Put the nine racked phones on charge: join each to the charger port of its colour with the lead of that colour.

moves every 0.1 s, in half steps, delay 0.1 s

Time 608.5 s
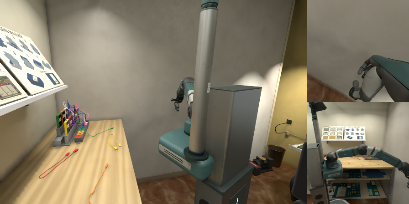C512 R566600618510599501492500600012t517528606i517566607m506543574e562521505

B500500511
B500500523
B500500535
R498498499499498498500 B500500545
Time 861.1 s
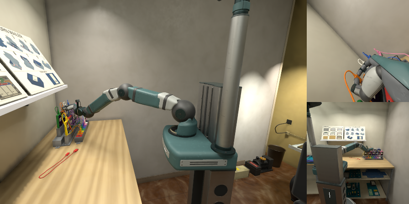C512 R336571517402504482482497598001t518535606i518558608m506545563e463531463

R490506514m500499502
R494504508i500497499m500499502
Rm500500502
Rt501502499m500500502
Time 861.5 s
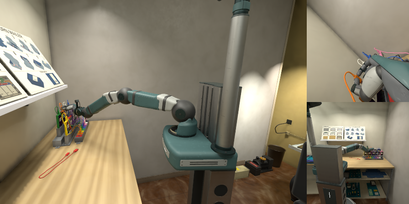C512 R334571519402502482482497598001t517535606i518558608m506544565e462537464

hold
hold
hold
Rm500500501
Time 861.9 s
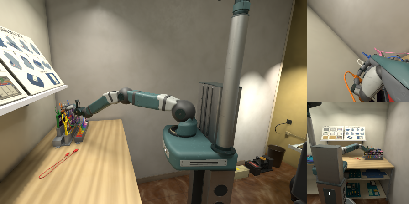C512 R334571519402502482482497598001t518535606i518558608m506544567e462537464

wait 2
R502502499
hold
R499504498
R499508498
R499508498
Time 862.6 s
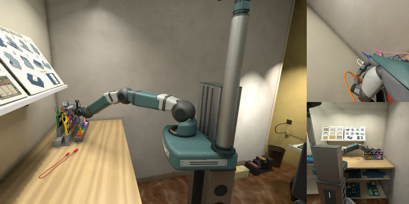C512 R334572519402502482482497598001t518535606i518558608m506544567e462538464

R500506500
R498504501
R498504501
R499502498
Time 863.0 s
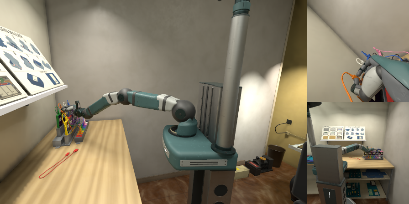C512 R334573519402502482482497598001t518535606i518558608m506544567e462539464

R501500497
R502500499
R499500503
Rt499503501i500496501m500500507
